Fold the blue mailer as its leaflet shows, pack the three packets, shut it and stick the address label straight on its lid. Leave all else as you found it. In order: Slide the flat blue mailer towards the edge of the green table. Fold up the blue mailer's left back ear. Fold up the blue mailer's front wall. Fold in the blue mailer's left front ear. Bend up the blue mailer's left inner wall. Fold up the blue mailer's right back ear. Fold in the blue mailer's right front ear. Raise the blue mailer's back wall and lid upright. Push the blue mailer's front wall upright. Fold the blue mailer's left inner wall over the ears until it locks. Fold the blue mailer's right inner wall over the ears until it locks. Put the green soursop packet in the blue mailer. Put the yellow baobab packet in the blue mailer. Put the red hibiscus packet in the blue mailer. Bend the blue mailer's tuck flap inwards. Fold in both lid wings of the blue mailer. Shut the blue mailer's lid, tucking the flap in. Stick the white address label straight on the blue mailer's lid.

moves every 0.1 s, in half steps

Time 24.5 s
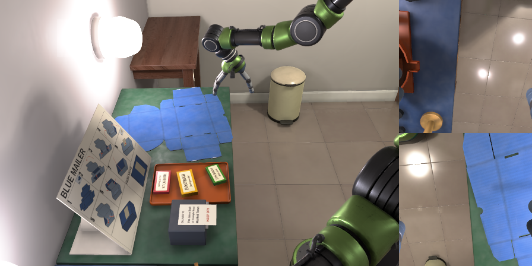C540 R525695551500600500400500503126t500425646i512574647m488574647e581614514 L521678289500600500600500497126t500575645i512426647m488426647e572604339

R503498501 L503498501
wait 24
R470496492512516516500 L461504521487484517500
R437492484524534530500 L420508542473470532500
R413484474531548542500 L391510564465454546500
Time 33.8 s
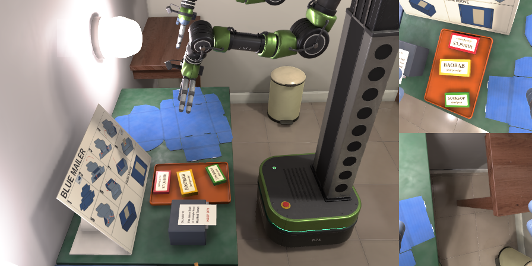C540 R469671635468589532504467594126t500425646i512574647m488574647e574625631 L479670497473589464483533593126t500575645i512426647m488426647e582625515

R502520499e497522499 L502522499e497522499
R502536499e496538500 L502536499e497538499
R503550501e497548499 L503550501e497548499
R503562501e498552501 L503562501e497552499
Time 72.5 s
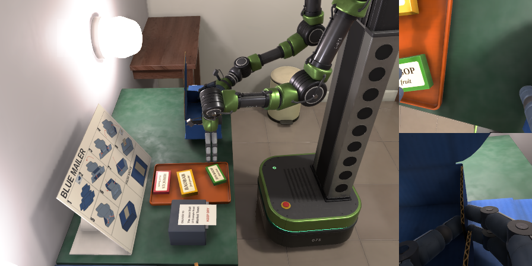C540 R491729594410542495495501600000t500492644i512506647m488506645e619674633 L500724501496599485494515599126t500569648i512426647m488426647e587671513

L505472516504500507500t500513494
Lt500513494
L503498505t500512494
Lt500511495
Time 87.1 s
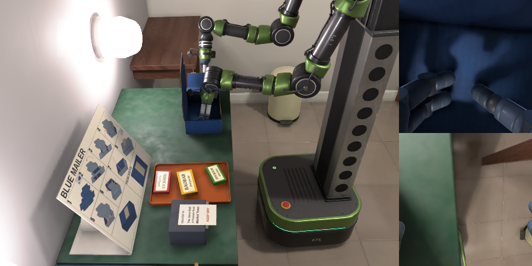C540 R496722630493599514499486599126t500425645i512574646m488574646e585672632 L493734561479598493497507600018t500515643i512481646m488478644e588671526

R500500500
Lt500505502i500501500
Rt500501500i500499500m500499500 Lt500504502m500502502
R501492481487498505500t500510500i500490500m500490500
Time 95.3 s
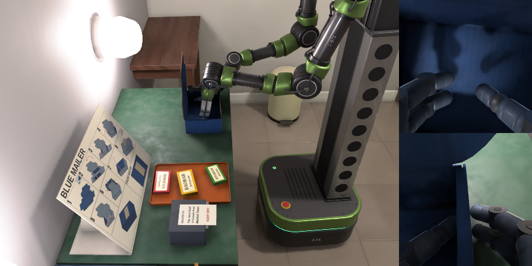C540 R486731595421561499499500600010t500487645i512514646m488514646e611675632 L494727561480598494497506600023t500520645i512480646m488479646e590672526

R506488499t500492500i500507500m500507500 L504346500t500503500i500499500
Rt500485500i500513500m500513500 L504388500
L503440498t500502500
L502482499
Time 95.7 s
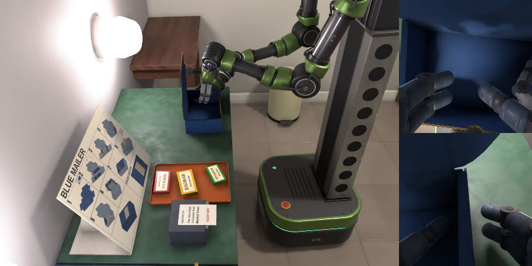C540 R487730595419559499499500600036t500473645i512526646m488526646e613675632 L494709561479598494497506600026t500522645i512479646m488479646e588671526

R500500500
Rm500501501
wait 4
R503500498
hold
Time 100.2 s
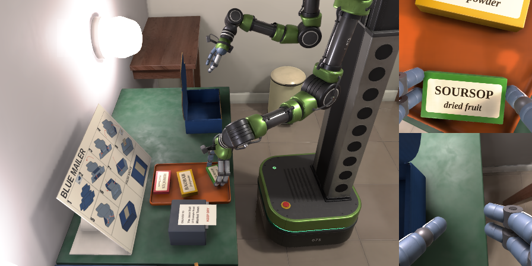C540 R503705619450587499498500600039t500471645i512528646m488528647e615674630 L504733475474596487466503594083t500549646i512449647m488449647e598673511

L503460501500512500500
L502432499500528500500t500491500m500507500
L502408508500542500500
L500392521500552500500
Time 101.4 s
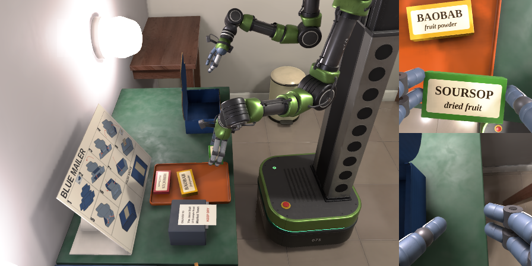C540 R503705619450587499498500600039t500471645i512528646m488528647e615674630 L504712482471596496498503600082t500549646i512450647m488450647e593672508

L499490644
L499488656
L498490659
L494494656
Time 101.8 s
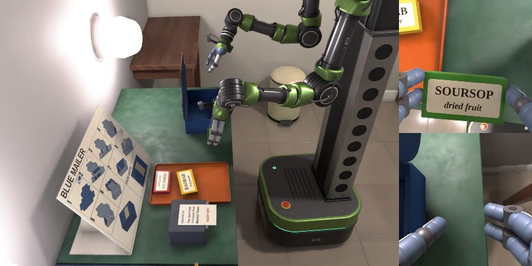C540 R503705619450587499498500600039t500471645i512528646m488528647e615674630 L503711507471596496499504600082t500549646i512450647m488450647e600674516

L493496657503502501500
L490498657
L490498657
L488498658
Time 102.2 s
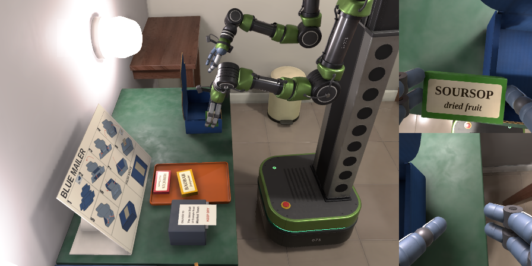C540 R503705619450587499498500600039t500471645i512528646m488528647e615674630 L501711533471596496499504600082t500549646i512450647m488450647e602674519

R503498501 L488498658
L489502655
L490522645
L491550626
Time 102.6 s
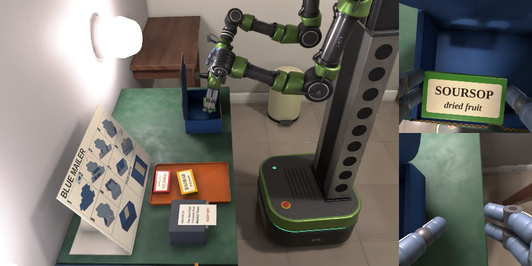C540 R503705619450587499498500600039t500471645i512528646m488528647e615674630 L499713558471596496499504600082t500549646i512450647m488450647e599674523

L493588587
L499616545
L501608513
L503578501
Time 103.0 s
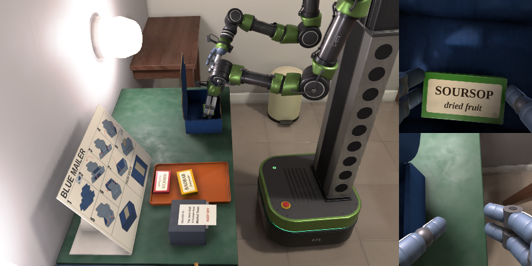C540 R503705619450587499498500600039t500471645i512528646m488528647e615674630 L498729567471596497500503600082t500549646i512450647m488450647e597673525

L501538497
hold
L502502499
hold
hold
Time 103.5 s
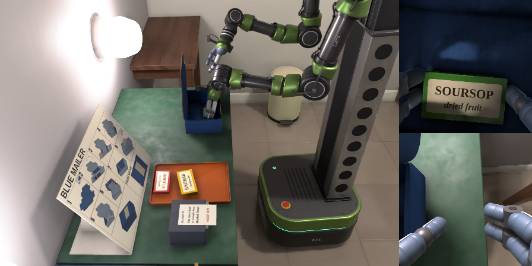C540 R503705619450587499498500600039t500471645i512528646m488528647e615674630 L498733567471596497500503600082t500549646i512450647m488450647e597673525

hold
hold
L502498499
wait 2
L502498499t500496500i500504500m500503500
Lt500501500i500500501m500500501
Lt500502500i500498500m500498500
Lt500503500i500497500m500497500
Lt500503500i500496500m500496500
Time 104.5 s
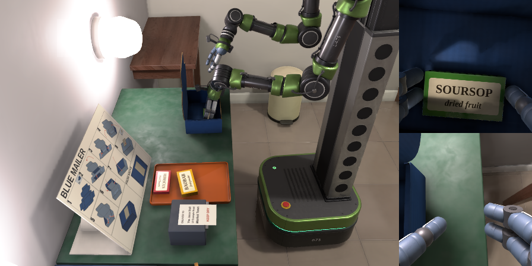C540 R503705619450587499498500600039t500471645i512528646m488528647e615674630 L498733566471596497500503600087t500552646i512447647m488447647e597673525

Lt500508500i500492500m500493500
Lt500516500i500485500m500486500
Lt500518500i500482499m500485500
Lt500513500i500487499
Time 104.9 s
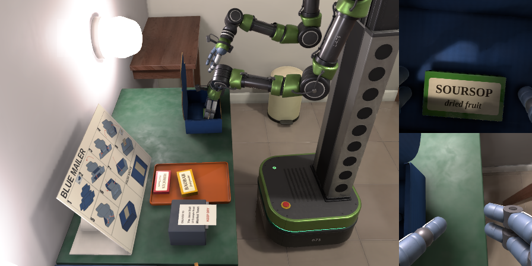C540 R503705619450587499498500600039t500471645i512528646m488528647e615674630 L498733566471596497500503600121t500569646i512430647m488432647e597673525

Lt500509499m500492499
Li500498500
Lt500502500m500497500
hold
L502498499
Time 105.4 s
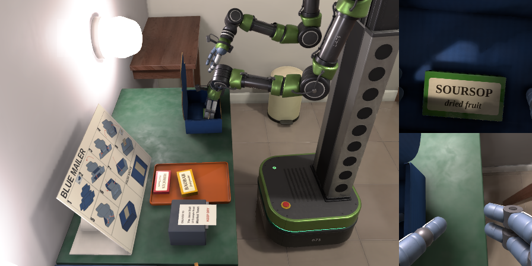C540 R503705619450587499498500600039t500471645i512528646m488528647e615674630 L498733566471596497500503600126t500575646i512426646m488426646e597673525

L502476499
L502438499
L502400487
L501374467499498503500
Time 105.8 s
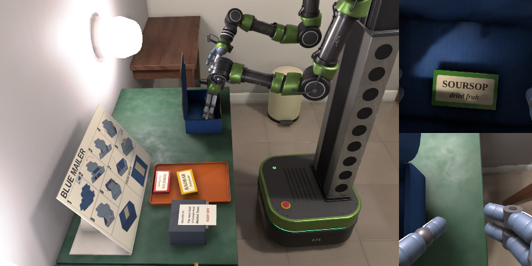C540 R503705619450587499498500600039t500471645i512528646m488528647e615674630 L498722566471596497500503600126t500575646i512426647m488426647e597673525

L500388428
L499428384499494505500
L499470348498494508500
L498494330498492508500
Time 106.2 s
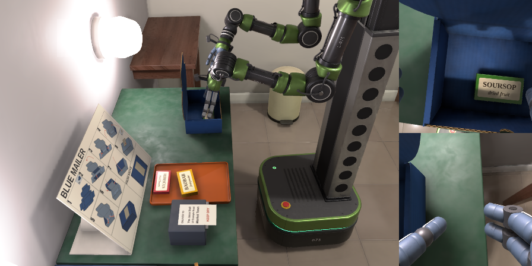C540 R503705619450587499498500600039t500471645i512528646m488528647e615674630 L498711547467594496497503600126t500575646i512426647m488426647e600674522

L497500325499492510500
L497504325498492508500
L494506325496492509500
L486512325496492509500
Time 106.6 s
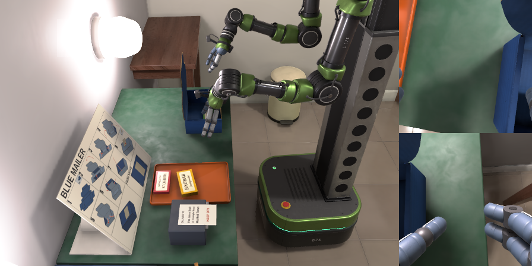C540 R503705619450587499498500600039t500471645i512528646m488528647e615674630 L496711518463593494492503600126t500575646i512426647m488426647e603674519

L471520329498492508500
L457532335497494506500
L445540340499494505500
L438544344499496505500
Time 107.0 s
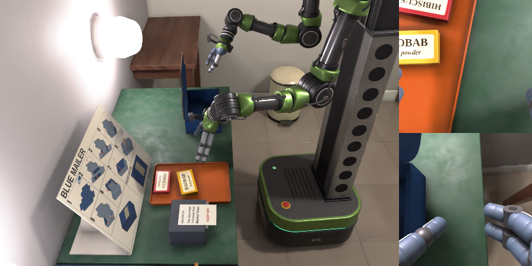C540 R503705619450587499498500600039t500471645i512528646m488528647e615674630 L489717490459591492489503599126t500575646i512426647m488426647e594673513

L436550347499496505500
L437558356499496505500
L448554384498496504500
L470536429
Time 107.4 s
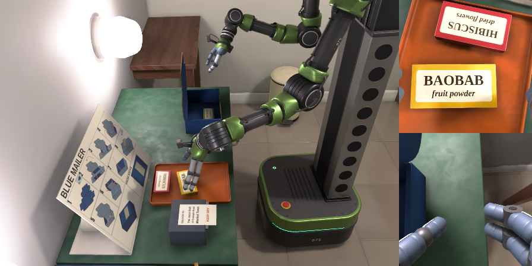C540 R503705619450587499498500600039t500471645i512528646m488528647e615674630 L479726468457590492487503599126t500575646i512426647m488426647e580666500

hold
hold
hold
hold
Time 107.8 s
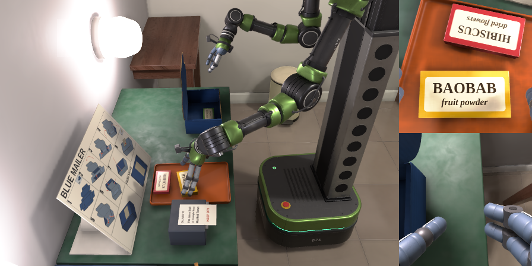C540 R504705619450587499498500600039t500471645i512528646m488528647e615674630 L478727466457590491487504599126t500575646i512426647m488426647e577665498

L501498502
hold
hold
L499498503
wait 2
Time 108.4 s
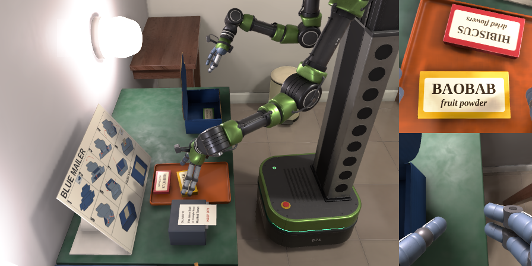C540 R503705619450587499498500600039t500471645i512528646m488528647e615674630 L478727466457590491487504599126t500575646i512426647m488426647e577665498

hold
L503522501t500496500i500504500m500504500
L503540501t500495500i500505500m500505500
L504542502i500505500m500504500
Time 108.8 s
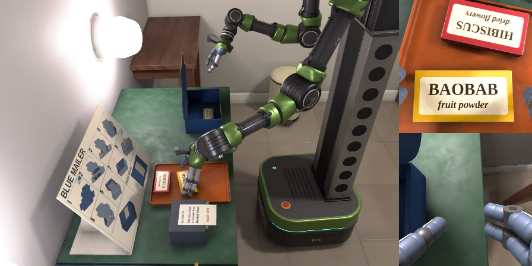C540 R503705619450587499498500600039t500471645i512528646m488528647e615674630 L478731466457590491487504599123t500571646i512430647m488430647e577665498

L503524501t500496500i500504500m500504500
Lt500496500i500505500m500504500
Lt500496500i500504500m500504500
Lt500496500i500504500m500504500
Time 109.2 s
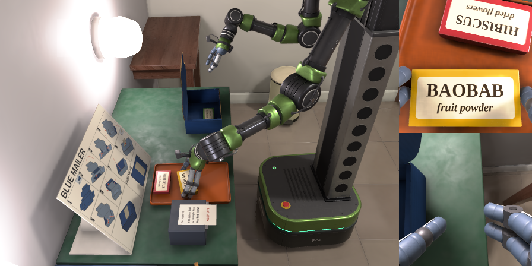C540 R503705619450587499498500600039t500471645i512528646m488528647e615674630 L478733466457590491487504599114t500566646i512436647m488435647e576664498

Lt500496500i500504500m500504500
Lt500498500i500504500m500504500
Lt500502500i500499500m500504500
Lm500505500
Lm500505500
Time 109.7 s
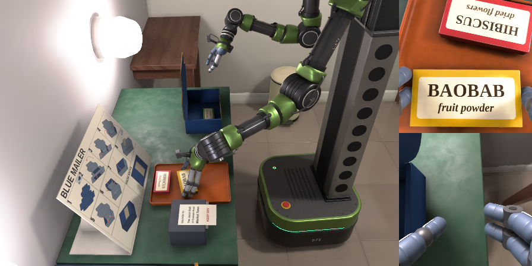C540 R503705619450587499498500600039t500471645i512528646m488528647e615674630 L478733466457590491487504599112t500567646i512436647m488439646e577664498

Lm500505500
L501498502t500497501i500502501m500502501
L501486502t500493501i500505501m500503501
L501470502500504500500m500504501
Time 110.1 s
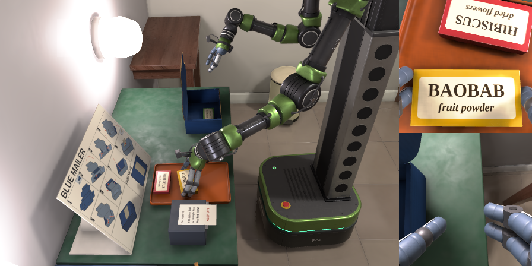C540 R503705619450587499498500600039t500471645i512528646m488528647e615674630 L478733466457590491487504599109t500565646i512437647m488439647e577665498

L502444499500512500500m500505501
L503420501500522500500i500504501m500507501
L501398513500530500500
L501394525500532500500
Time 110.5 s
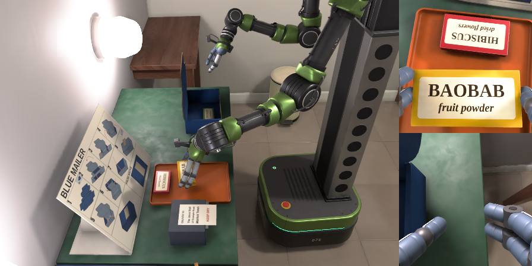C540 R503705619450587499498500600039t500471645i512528646m488528647e615674630 L478720467456590496499504600108t500564646i512438647m488440647e576664497

L501420525500524500500
L502456515
hold
hold
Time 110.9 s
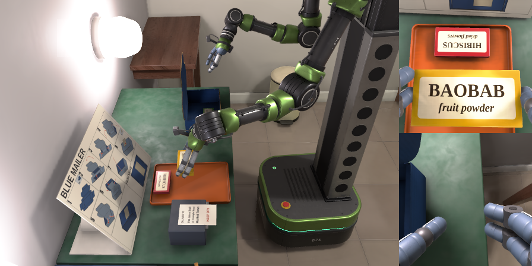C540 R503705619450587499498500600039t500471645i512528646m488528647e615674630 L478712470456590499507504600108t500564646i512438647m488440647e575664497

hold
L518494554
L535492607
L548490653
L552490664
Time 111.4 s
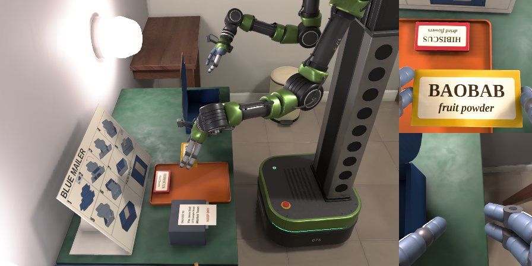C540 R503705619450587499498500600039t500471645i512528646m488528647e615674630 L482712483456590499507504600108t500564646i512438647m488440647e582668504

L545490668
L535494670
L519496670
L507498670
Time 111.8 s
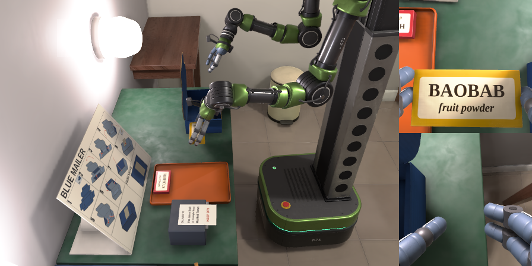C540 R503705619450587499498500600039t500471645i512528646m488528647e615674630 L488710511456590499507505600108t500564646i512438647m488440647e594673515

L499498672
L496498671
L495498672
L495500670
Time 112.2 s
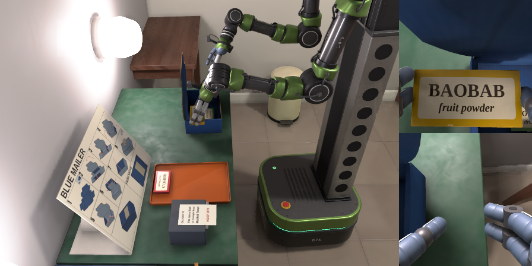C540 R503705619450587499498500600039t500471645i512528646m488528647e615674630 L487710539456590499507505600108t500564646i512438647m488440647e596673520

L494516664
L495542649
L492586605
L490620557
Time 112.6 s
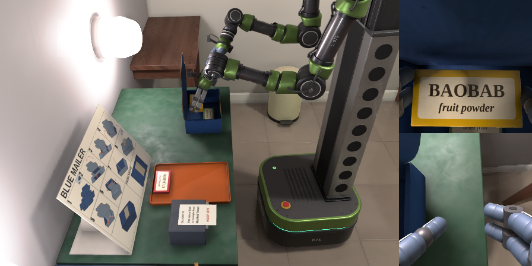C540 R503705619450587499498500600039t500471645i512528646m488528647e615674630 L486716564456590499507505600108t500564646i512438648m488441647e592672526

L493614520
L497580502
L498540497
hold
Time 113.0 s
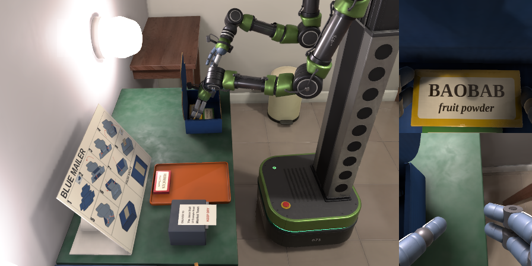C540 R503705619450587499498500600039t500471645i512528646m488528647e615674630 L485732567456590499507504600108t500564646i512438648m488441647e591672526

hold
hold
L502498499
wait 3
L503498498
hold
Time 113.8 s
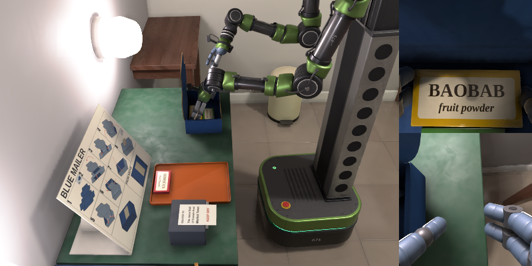C540 R503705619450587499498500600039t500471645i512528646m488528647e615674630 L485732567456590499507504600108t500564646i512438648m488441647e591672526

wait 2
Li500502500m500504500
Lt500499500i500501500m500501500
Lt500501500i500499500m500499500
L502500499t500502500i500498500m500498500
Lt500503500i500496500m500497500
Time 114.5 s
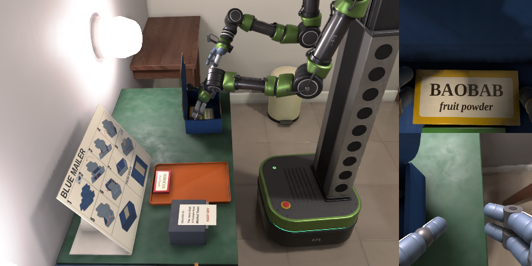C540 R503705619450587499498500600039t500471645i512528646m488528647e615674630 L485732566456590499507504600112t500566645i512437647m488439647e591672526

Lt500504500i500495500m500496500
Lt500507500i500492500m500489500
Lt500507500i500493500m500489500
hold
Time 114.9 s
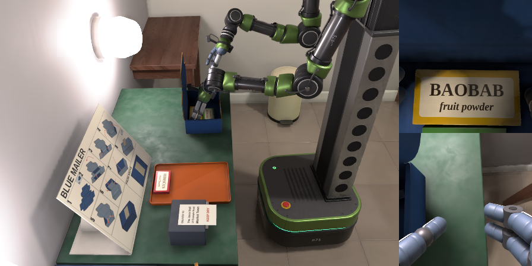C540 R503705619450587499498500600039t500471645i512528646m488528647e615674630 L485733566456590499507504600126t500574645i512427647m488427646e591672526

Li500498500
hold
L502496499
L502490499
L502458499
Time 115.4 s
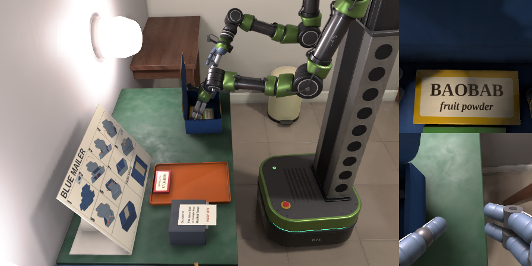C540 R503705619450587499498500600039t500471645i512528646m488528647e615674630 L485732566456590499507504600126t500575645i512426647m488426647e591672526

L505420497
L520388486
L536380467499500503500
L536410423499500505500
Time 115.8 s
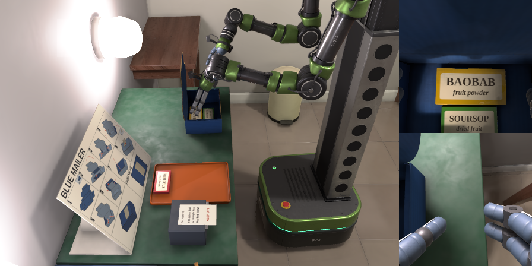C540 R503705619450587499498500600039t500471645i512528646m488528647e615674630 L488715563455589499507504600126t500575645i512426647m488426647e594673525

L525448381501500509500
L509480349500502512500
L500496338500502512500
L496502335500500512500
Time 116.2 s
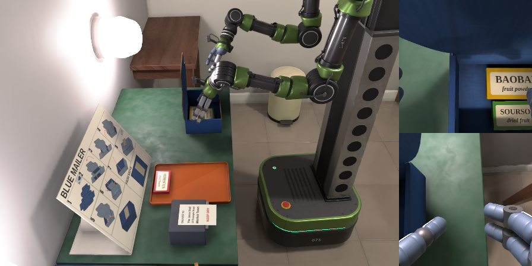C540 R503705619450587499498500600039t500471645i512528646m488528647e615674630 L489711540450587500508504600126t500575645i512426647m488426647e601674521

L497504337499500510500
L494506336497500511500
L486508339497500511500
L465514346497500511500
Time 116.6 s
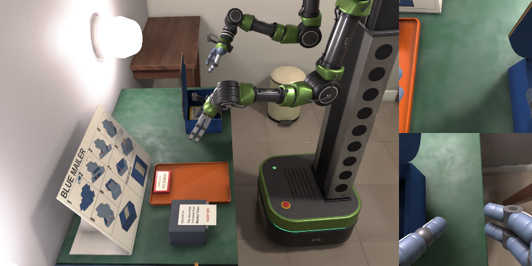C540 R503705619450587499498500600039t500471645i512528646m488528647e615674630 L487712513445583500508505600126t500575645i512426647m488426647e601674517

L444522354499500510500
L423530364
L411536372499500505500
L406538375499498505500
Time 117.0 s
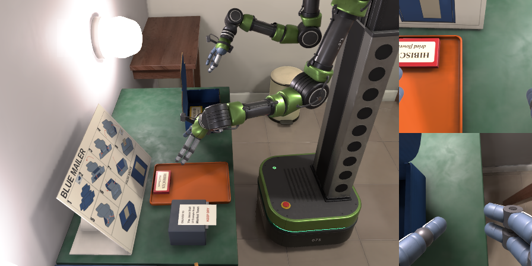C540 R503705619450587499498500600039t500471645i512528646m488528647e615674630 L474717490441581501508505600126t500575645i512426647m488426647e587670509

L405538377499498505500
L415540390499500505500
L424544403499500505500
L442542425
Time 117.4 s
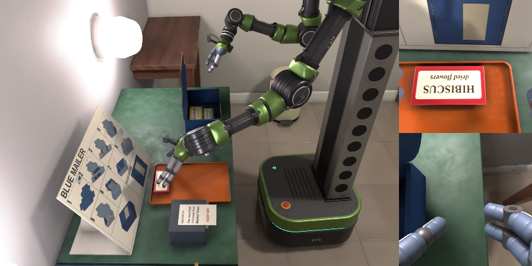C540 R503705619450587499498500600039t500471645i512528646m488528647e615674630 L460724472438579501508506600126t500575645i512426647m488426647e568660496

L466526455
hold
L501502497
hold
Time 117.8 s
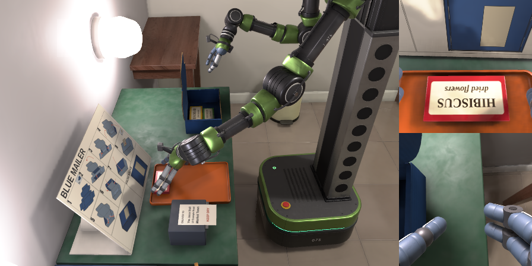C540 R503705619450587499498500600039t500471645i512528646m488528647e615674630 L457727468438579500508506600126t500575645i512426647m488426647e561653490

hold
L502522503t500496500i500503500m500504500
L502542503500498500500t500495500i500505500m500505500
L502542503t500495500m500505500
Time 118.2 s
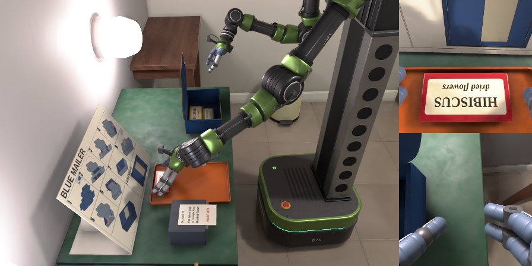C540 R503705619450587499498500600039t500471645i512528646m488528647e615674630 L457731468438579500507506600124t500571646i512430647m488430647e559652490

L501524502t500495500i500503499m500504500
Lt500495500i500503499m500504500
Lt500495500i500504500m500504500
L503498501t500495500i500505500m500504500
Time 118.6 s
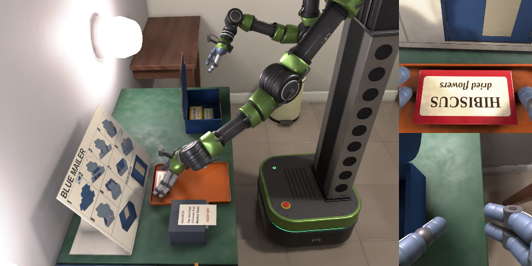C540 R503705619450587499498500600039t500471645i512528646m488528647e615674630 L457733468438579500507506600113t500565646i512435647m488436647e557650489

Lt500495500i500505500m500504500
Lt500495500i500504500m500504500
Lt500495500i500504500m500504500
Lt500495500i500504500m500504500
